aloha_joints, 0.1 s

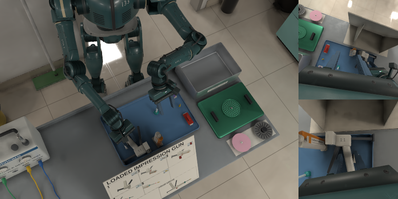R joints 62 -1 -43 44 -135 68 -2, 670 3 60, 35 36 -86, 54 -84 -13, 35. L joints 86 26 -65 85 52 -104 -110, 606 170 277, 48 21 -85, 40 -92 0, 50. Torso joints 431. Base. Camera 1056 -73 1471, -38 13 -91, 18 98 7
[1.495, 0.451, -1.136, 1.476, 0.900, -1.815, -1.921, 0.46, 1.076, -0.019, -0.752, 0.776, -2.355, 1.179, -0.040, 0.31, 0.431, 0.000, 0.000, 0.000]

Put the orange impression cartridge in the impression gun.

[1.495, 0.451, -1.137, 1.476, 0.900, -1.814, -1.922, 0.46, 1.087, -0.047, -0.755, 0.704, -2.353, 1.137, -0.060, 0.31, 0.431, 0.000, 0.000, 0.000]
